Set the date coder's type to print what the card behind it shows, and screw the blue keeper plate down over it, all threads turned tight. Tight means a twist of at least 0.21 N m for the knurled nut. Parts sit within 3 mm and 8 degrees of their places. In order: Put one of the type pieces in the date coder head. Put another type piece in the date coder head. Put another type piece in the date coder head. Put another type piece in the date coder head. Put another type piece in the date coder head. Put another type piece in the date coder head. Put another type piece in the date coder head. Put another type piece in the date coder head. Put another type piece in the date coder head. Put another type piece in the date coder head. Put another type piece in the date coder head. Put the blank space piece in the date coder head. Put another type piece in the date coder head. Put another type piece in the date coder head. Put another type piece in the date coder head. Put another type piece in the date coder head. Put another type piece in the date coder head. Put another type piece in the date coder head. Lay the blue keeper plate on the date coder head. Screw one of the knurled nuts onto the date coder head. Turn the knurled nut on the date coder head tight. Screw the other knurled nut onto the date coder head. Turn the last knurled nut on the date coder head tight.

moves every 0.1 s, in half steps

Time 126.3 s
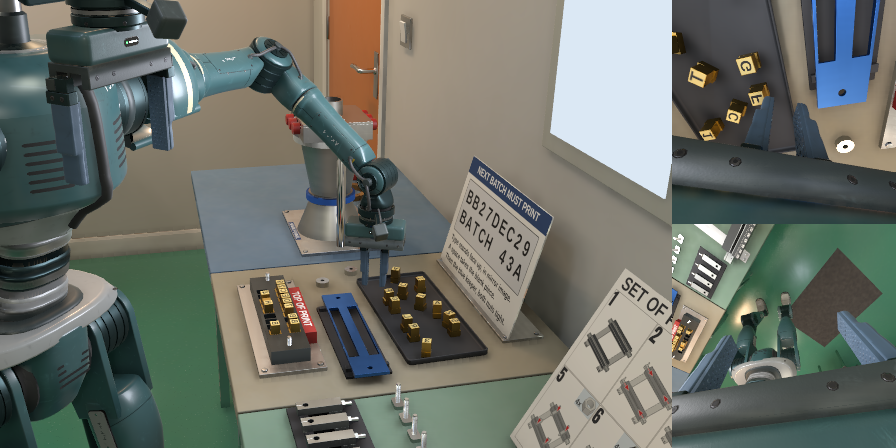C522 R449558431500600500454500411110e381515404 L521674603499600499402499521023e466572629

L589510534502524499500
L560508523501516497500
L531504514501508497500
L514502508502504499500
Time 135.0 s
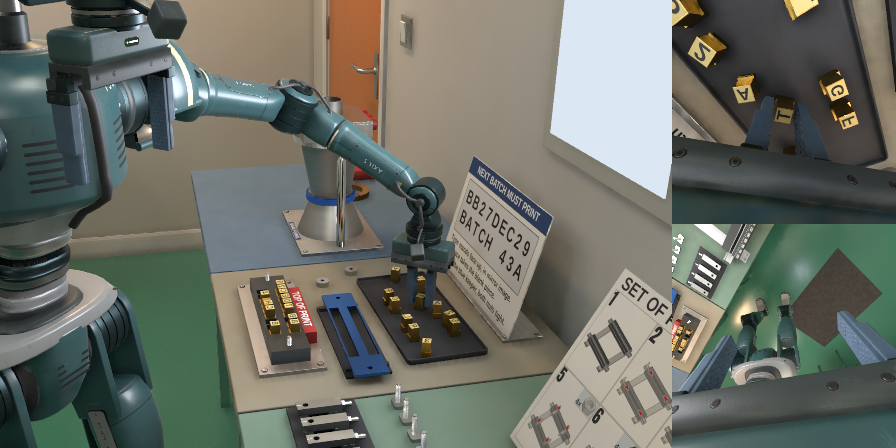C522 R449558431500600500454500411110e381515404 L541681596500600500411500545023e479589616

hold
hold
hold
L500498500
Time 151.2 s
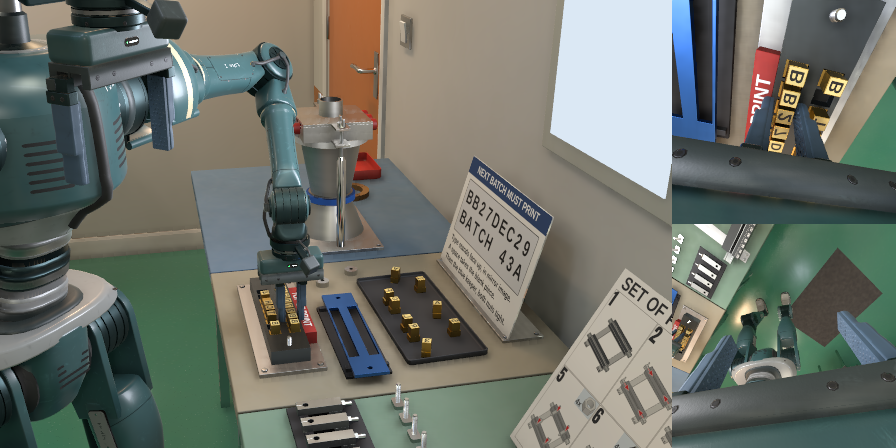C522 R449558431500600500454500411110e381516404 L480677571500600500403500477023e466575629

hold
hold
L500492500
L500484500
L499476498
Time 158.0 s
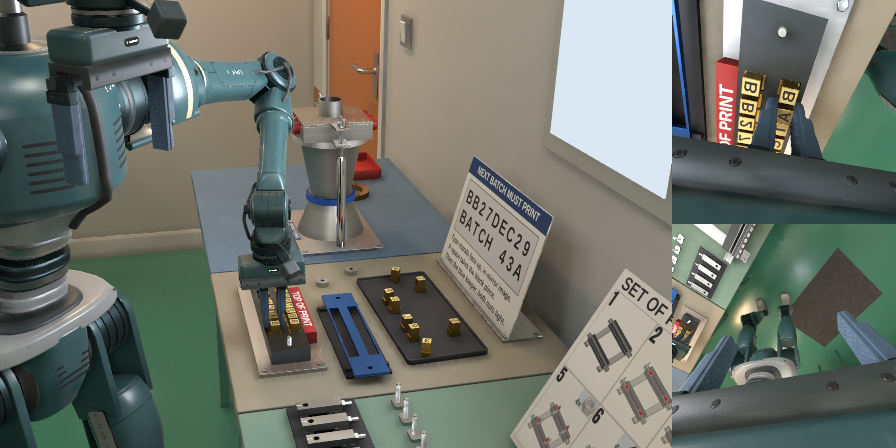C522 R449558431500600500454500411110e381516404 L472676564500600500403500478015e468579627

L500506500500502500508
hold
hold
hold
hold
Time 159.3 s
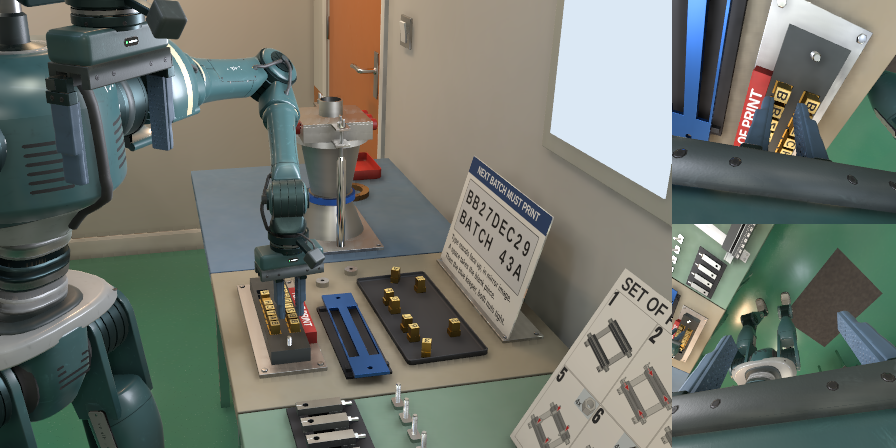C522 R449558431500600500454500411110e381516404 L482670563500600500408500461023e468577627

L613502480498444501500
L629504479500436500500e541534463
L630508478500434500500
L631512479501434497500
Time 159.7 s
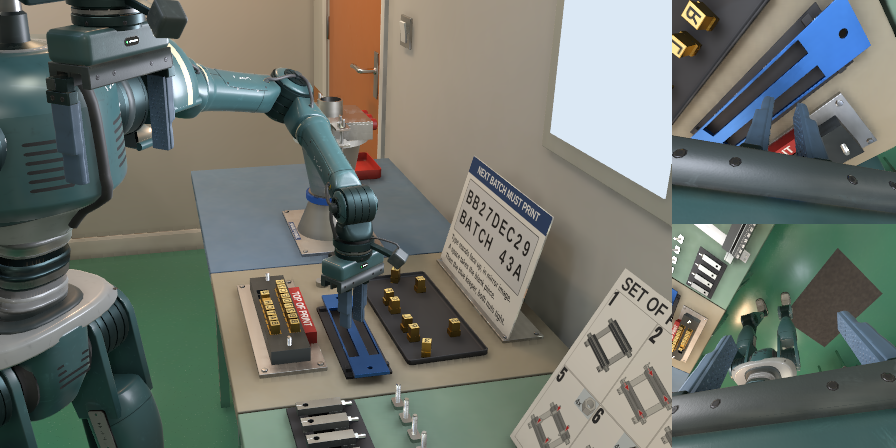C522 R449558431500600500454500411110e381515404 L511672558499600500437499422023e476585619

L630516480502436499500
L625514481500438500500
L601512483499450498500
L574512487501464497500
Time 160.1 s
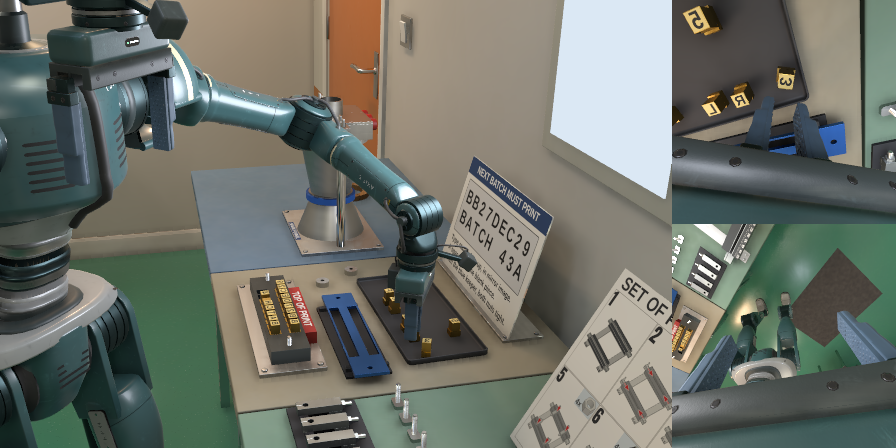C522 R449558431500600500454500411110e381515404 L535675553499600499475499403023e485594606

L545510494501478497500
L521506500501490497500
L507502500
hold
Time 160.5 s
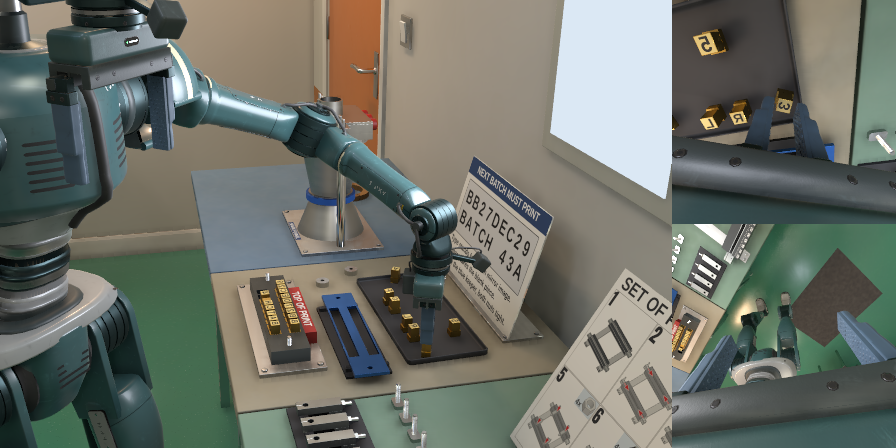C522 R449558431500600500454500411110e381515404 L540676553500600500482500402023e487596602

L500500500500500500500
hold
L498504501
L498516501
L500528500500502500500
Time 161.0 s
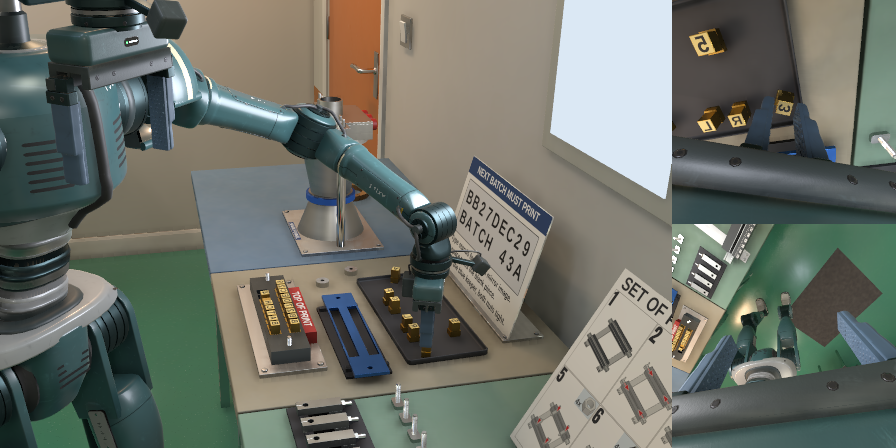C522 R449558431500600500454500411110e381515404 L539678553500600500482500402023e487597601

L500526500
L500516500
L500508500
L500502500500500500477
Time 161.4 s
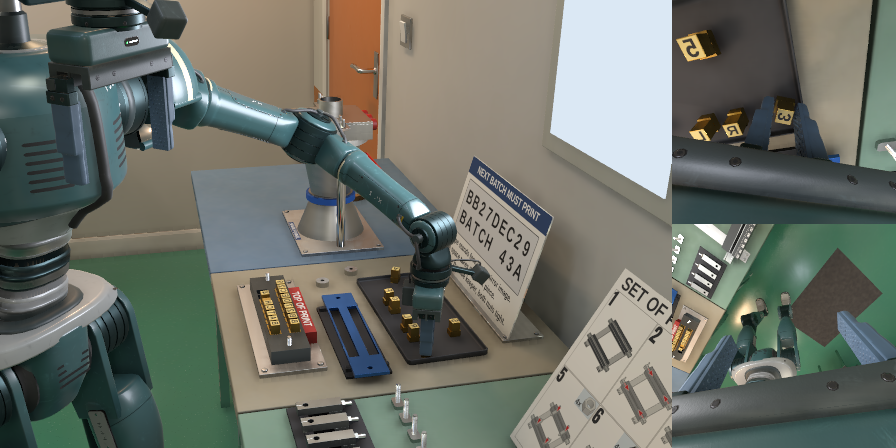C522 R449558431500600500454500411110e381515404 L540681553500600500481500402023e487598600

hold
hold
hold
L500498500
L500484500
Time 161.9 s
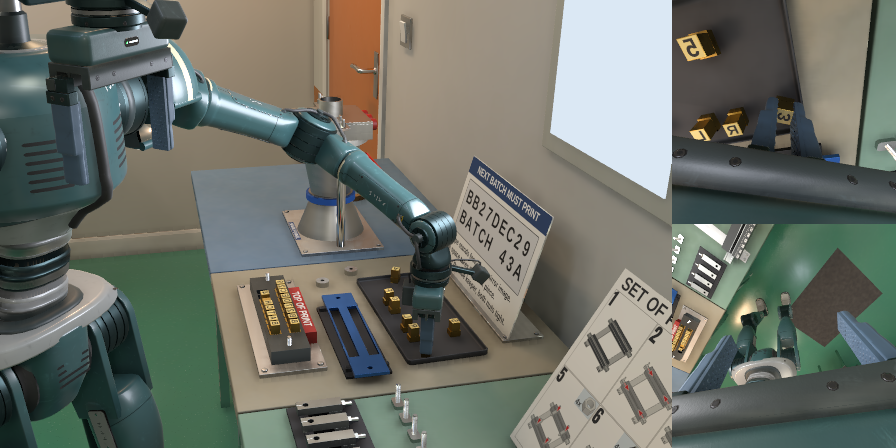C522 R449558431500600500454500411110e381515404 L540681553500600500481500402015e487598600

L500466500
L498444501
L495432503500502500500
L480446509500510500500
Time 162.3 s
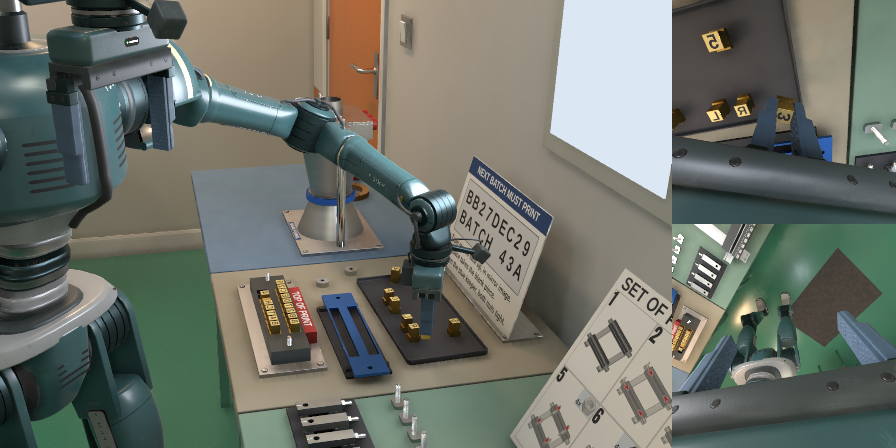C522 R449558431500600500454500411110e381515404 L539672553500600499481499402016e487594604

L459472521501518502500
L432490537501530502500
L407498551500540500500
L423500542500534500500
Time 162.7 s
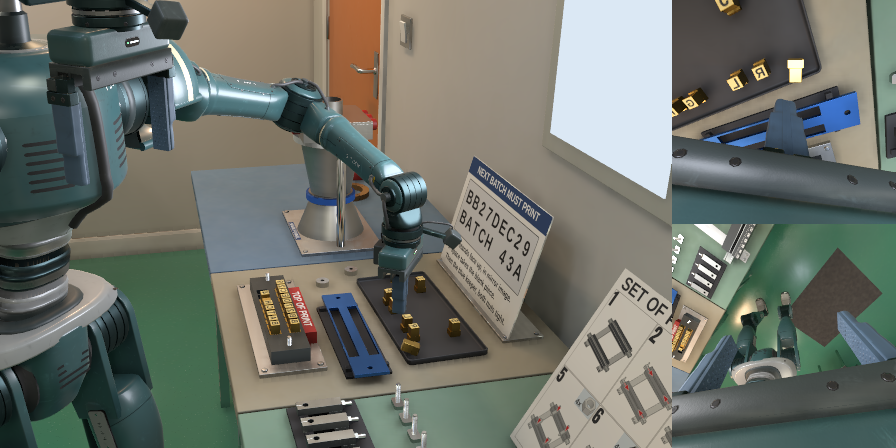C522 R449558431500600500454500411110e381515404 L525666561500600500460500408000e479586616

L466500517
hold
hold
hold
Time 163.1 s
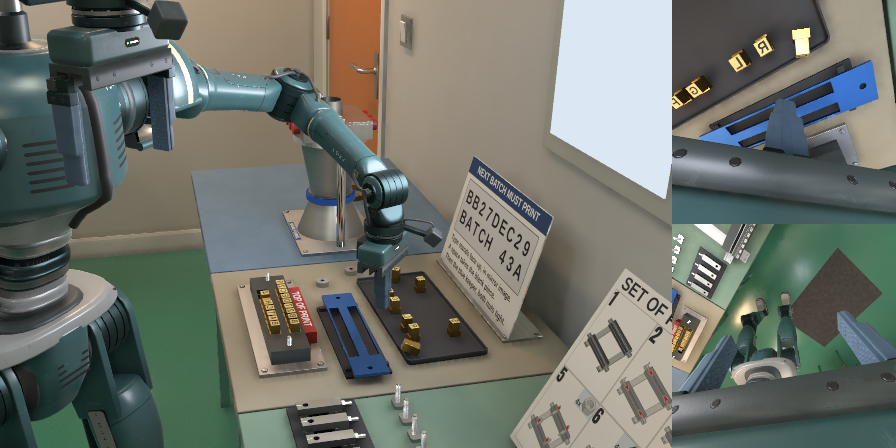C522 R449558431500600500454500411110e381515404 L521666563500600500454500411000e477584619

L504500495498494492527
L511502491497488483500
L519508484495480468500
L528514477491470457500
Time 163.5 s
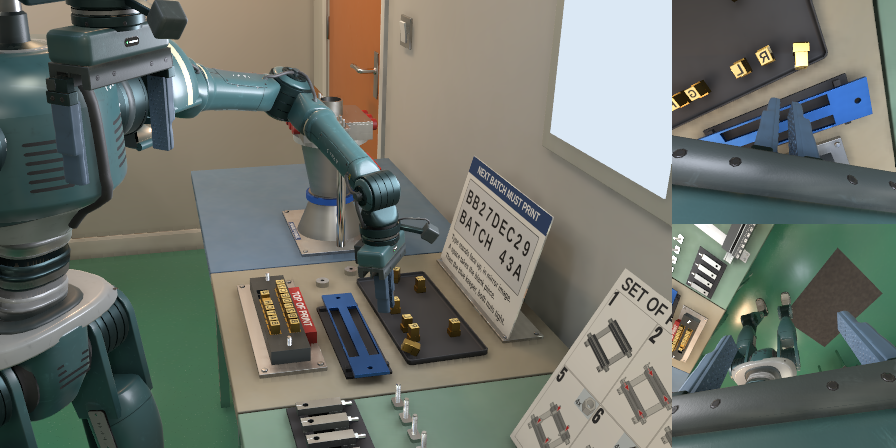C522 R449558431500600500454500411110e381515404 L523667561514599498463504407016e476584620

L531520473486468452500
L529522474483470454500
L522522478484478465500
L515520486490486478500
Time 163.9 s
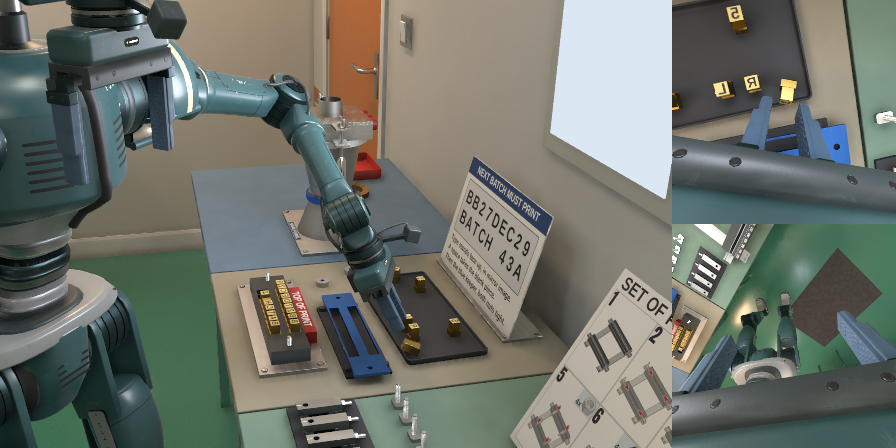C522 R449558431500600500454500411110e381515404 L528671556542590494483502402027e474588620

L510518494496492489500
L506514499500498496500
L503508501
hold
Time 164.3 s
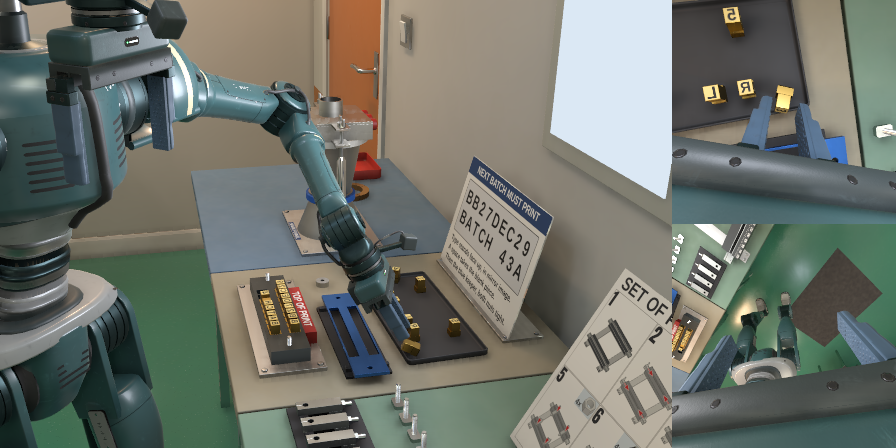C522 R449558431500600500454500411110e381515404 L530675555549587494487500401027e475591619

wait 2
L502502499
L504506500
L504508500
L504510500
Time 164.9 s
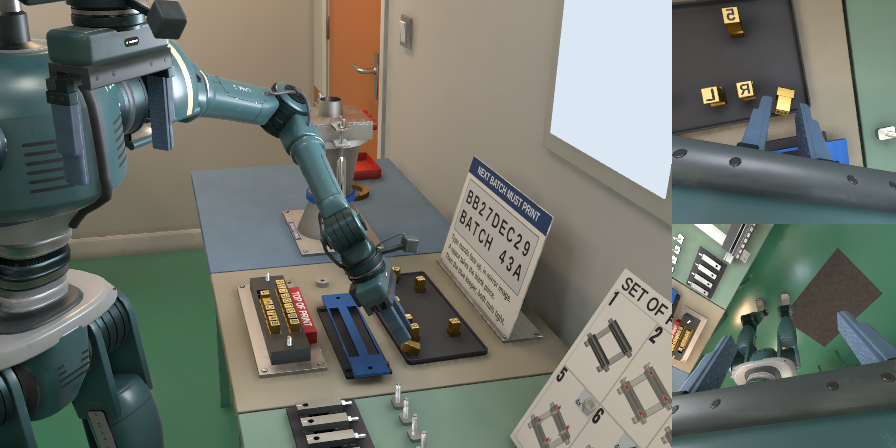C522 R449558431500600500454500411110e381515404 L531676555549587494487500401027e475592618

L504510500
L503512501
L502512499
L502510499
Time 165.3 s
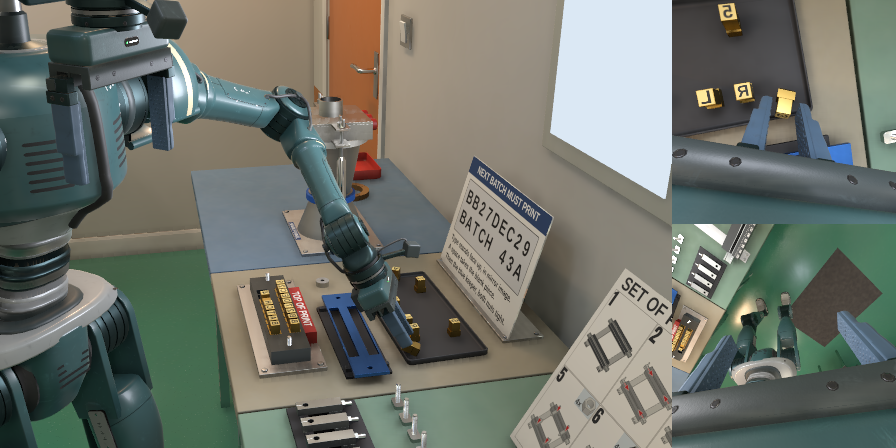C522 R449558431500600500454500411110e381515404 L531678555549587494487500401027e475593617

L503510501
L504510500
L503510498
L502508499
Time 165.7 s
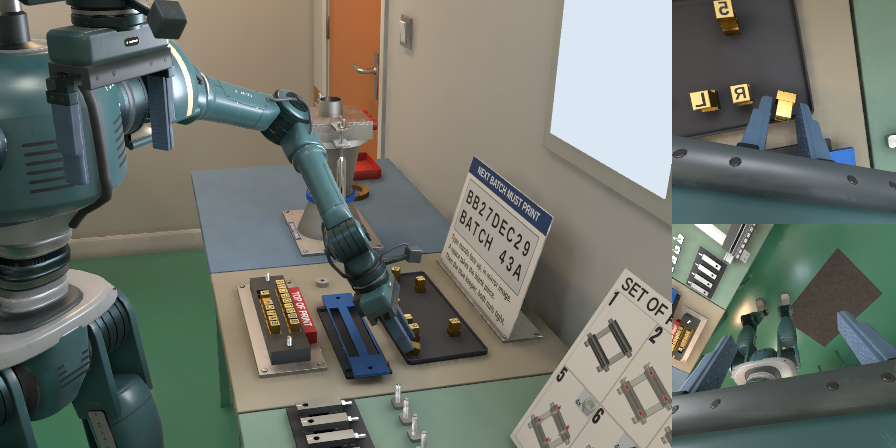C522 R449558431500600500454500411110e381515404 L532680555549587494487500401027e475595616

hold
hold
L500500500499498498473
hold
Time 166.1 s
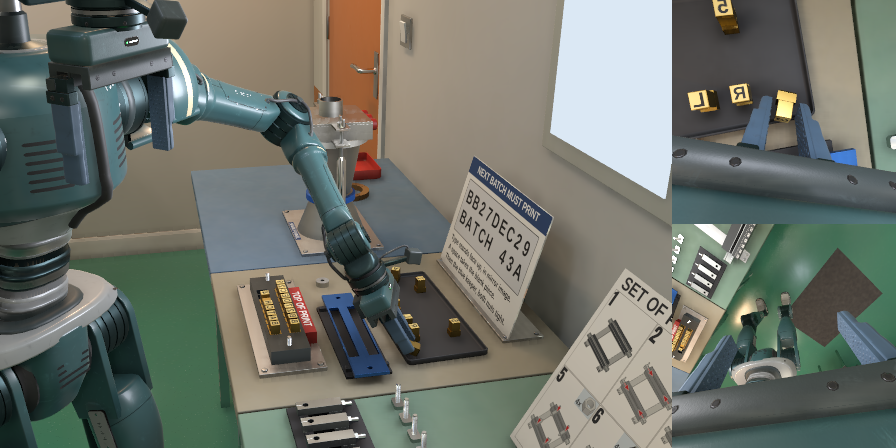C522 R449558431500600500454500411110e381515404 L532681555550586494488500401025e475595616

L500500500500500500500
hold
hold
hold
L500500500500500500510
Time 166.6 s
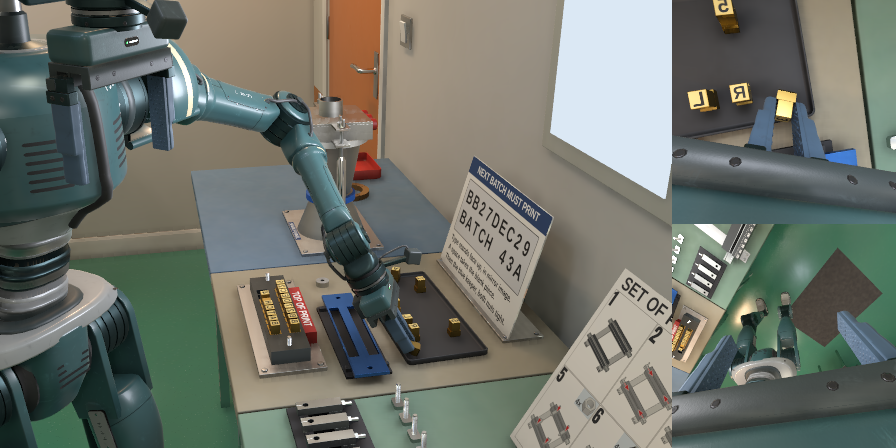C522 R449558431500600500454500411110e381515404 L532681555550587494488500401019e475595616

L500500500500500500505
L498498501
L496498500
hold
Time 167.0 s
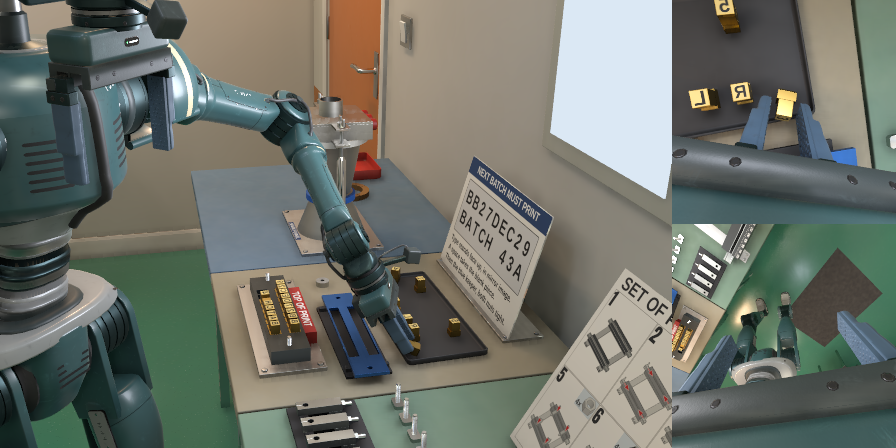C522 R449558431500600500454500411110e381515404 L532681555550587494488500401029e475595616

hold
L500500500500500500473
hold
hold
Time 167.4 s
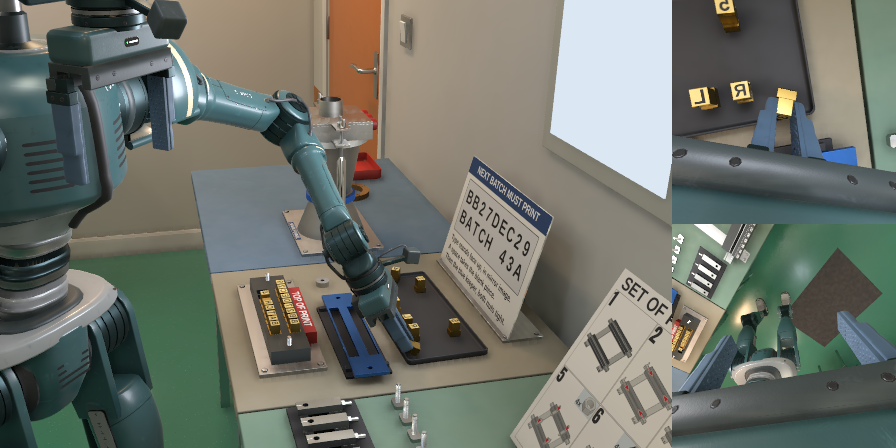C522 R449558431500600500454500411110e381515404 L532681555550586494488500401015e475595616

hold
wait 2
L500492500
L500486500501502502500
L503480501510508506500
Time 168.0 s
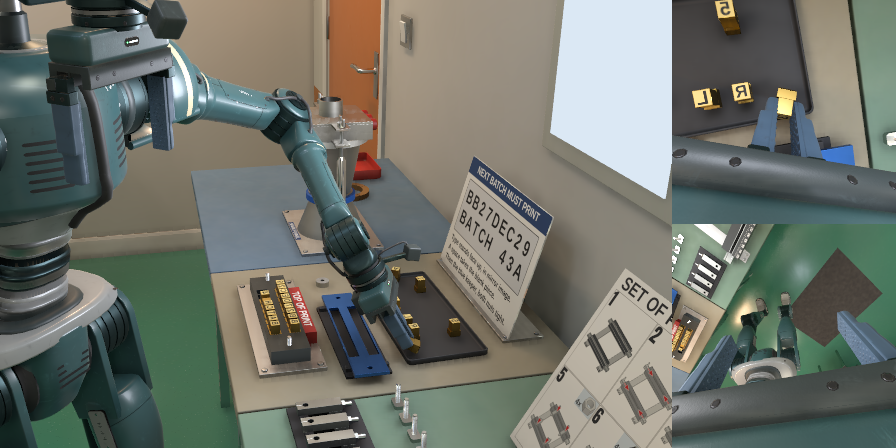C522 R449558431500600500454500411110e381515404 L532679555549587494486501401015e475594617

L503480501521516513500
L505486501536528526500
L510492501549540536500
L512494500553548548500
